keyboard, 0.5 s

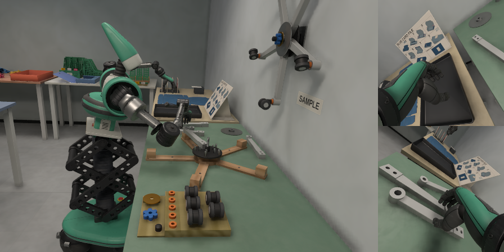R -12 523 1635, 3 98 18, 12 -18 98, 44, tips 15 17 124, 21 76 125, 4 76 125, -12 77 122, -27 79 109. L -133 382 1996, 0 100 0, -97 0 -25, 44, tips 15 -17 125, 21 -77 126, 4 -76 125, -13 -77 122, -28 -79 109. Base. Camera 590, 2 31 95, 100 -6 0

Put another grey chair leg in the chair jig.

R> f8
